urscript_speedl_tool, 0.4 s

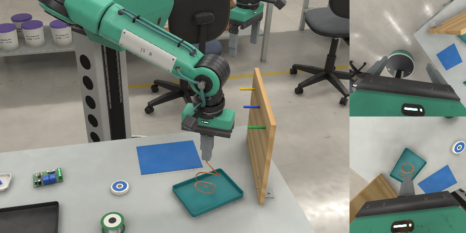R 74 616 768, 1 100 -1, -95 1 31, 0. L 202 507 1139, 0 100 0, -62 0 -78, 110. Camera 750, 0 55 83, 100 0 0

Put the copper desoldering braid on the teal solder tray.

speedl(in_tool([-0.017, 0.032, 0.168, -0.01, 0.00, 0.00]), a=5) # right
rq_move(255) # right
speedl(in_tool([0.001, 0.000, 0.000, 0.00, 0.00, 0.00]), a=5) # left
rq_move(0) # left
